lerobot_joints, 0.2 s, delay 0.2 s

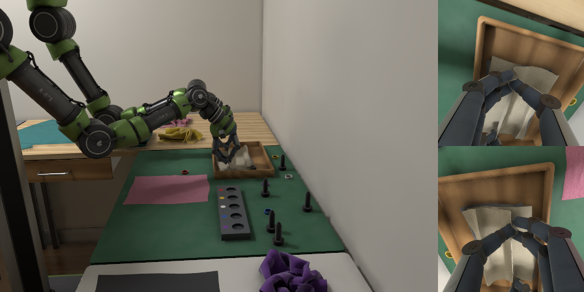R joints -29 29 79 -24 -65 -149, 670 48 45, 15 0 -99, -99 0 -15, 0, tips 0 -1 144, 12 12 144, -12 6 147. L joints -4 19 95 -10 -66 -166, 670 195 46, 15 0 -99, 98 16 15, 0, tips 0 5 146, 12 -5 148, -12 -4 147. Torso joints 554. Base. Camera 590 -1149 509, 4 94 -33, 100 -5 -2
{"right_j1.pos": -29.0, "right_j2.pos": 29.1, "right_j3.pos": 78.9, "right_j4.pos": -23.9, "right_j5.pos": -65.0, "right_j6.pos": -149.2, "right_grip.pos": 0, "right_thumb_x.pos": 0.0, "right_thumb_y.pos": -1.3, "right_thumb_z.pos": 144.0, "right_index_x.pos": 11.5, "right_index_y.pos": 12.0, "right_index_z.pos": 144.0, "right_middle_x.pos": -11.5, "right_middle_y.pos": 5.8, "right_middle_z.pos": 147.4, "left_j1.pos": -4.5, "left_j2.pos": 18.9, "left_j3.pos": 95.0, "left_j4.pos": -10.0, "left_j5.pos": -66.2, "left_j6.pos": -166.0, "left_grip.pos": 0, "left_thumb_x.pos": 0.0, "left_thumb_y.pos": 5.3, "left_thumb_z.pos": 146.3, "left_index_x.pos": 11.5, "left_index_y.pos": -4.9, "left_index_z.pos": 147.5, "left_middle_x.pos": -11.5, "left_middle_y.pos": -3.6, "left_middle_z.pos": 147.1, "t1.pos": 554.5, "forward.pos": 0.0, "left.pos": 0.0, "turn_left.pos": 0.0}

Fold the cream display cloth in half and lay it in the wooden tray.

{"right_j1.pos": -29.1, "right_j2.pos": 28.9, "right_j3.pos": 78.7, "right_j4.pos": -23.2, "right_j5.pos": -66.2, "right_j6.pos": -149.5, "right_grip.pos": 0, "right_thumb_x.pos": 0.0, "right_thumb_y.pos": 8.5, "right_thumb_z.pos": 139.0, "right_index_x.pos": 11.5, "right_index_y.pos": 10.1, "right_index_z.pos": 143.3, "right_middle_x.pos": -11.5, "right_middle_y.pos": -7.2, "right_middle_z.pos": 141.4, "left_j1.pos": -4.5, "left_j2.pos": 18.6, "left_j3.pos": 94.9, "left_j4.pos": -10.0, "left_j5.pos": -67.4, "left_j6.pos": -166.2, "left_grip.pos": 0, "left_thumb_x.pos": 0.0, "left_thumb_y.pos": -10.4, "left_thumb_z.pos": 138.5, "left_index_x.pos": 11.5, "left_index_y.pos": 8.6, "left_index_z.pos": 141.2, "left_middle_x.pos": -11.5, "left_middle_y.pos": 8.5, "left_middle_z.pos": 141.4, "t1.pos": 554.5, "forward.pos": 0.0, "left.pos": 0.1, "turn_left.pos": 0.0}
